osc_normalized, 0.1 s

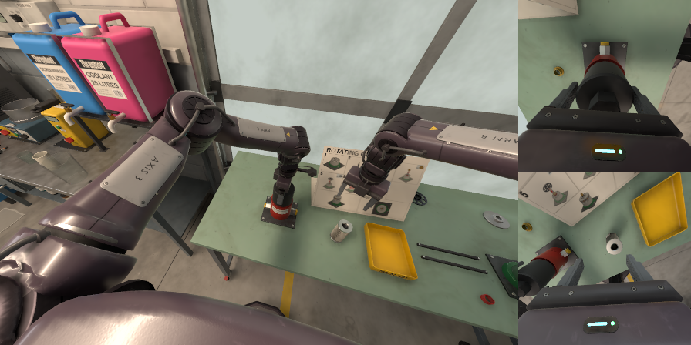R 536 -214 1105, 0 0 -100, -44 -90 0, 80. L 567 27 1028, 0 0 -100, -100 9 0, 96. Base. Camera 135 18 1613, 65 17 -74, 25 -97 0

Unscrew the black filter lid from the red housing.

[0.000, 0.000, 0.000, 0.000, 0.000, 0.000, -0.45, 0.001, -0.002, 0.002, 0.013, -0.001, -0.169, -0.02, 0.000, 0.000, 0.000]
